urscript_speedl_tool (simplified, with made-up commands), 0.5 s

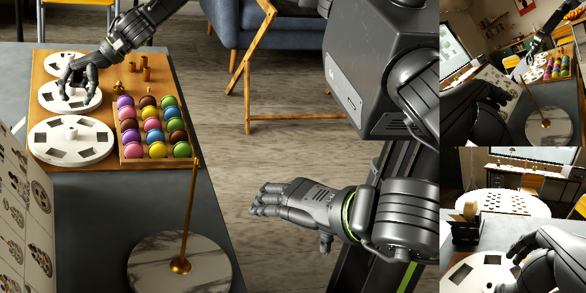R -220 694 1120, -9 85 -52, -99 0 17, 35, tips 13 16 105, 20 63 105, 5 63 105, -8 34 56, -17 33 50. L 174 506 574, -4 93 36, 78 25 -57, 81, tips 13 10 103, 18 -89 104, 3 -90 105, -11 -90 102, -24 -88 86. Base. Camera 804, 8 57 82, 99 -14 0

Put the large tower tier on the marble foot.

right: speedl(in_tool([-0.023, -0.004, 0.060, -0.10, -0.06, 0.17]), a=5)
right: rq_move(145)
right: set_thumb([0.000, 0.000, 0.000])
right: set_index([0.000, 0.000, 0.000])
right: set_middle([0.000, 0.000, 0.000])
right: set_ring([0.000, 0.000, 0.000])
right: set_little([0.000, 0.000, 0.000])
left: speedl(in_tool([0.000, 0.000, 0.000, 0.00, 0.00, 0.00]), a=5)
left: rq_move(0)
left: set_thumb([0.000, 0.000, 0.000])
left: set_index([0.000, 0.000, 0.000])
left: set_middle([0.000, 0.000, 0.000])
left: set_ring([0.000, 0.000, 0.000])
left: set_little([0.000, 0.000, 0.000])
set_base([0.000, 0.000, 0.000])
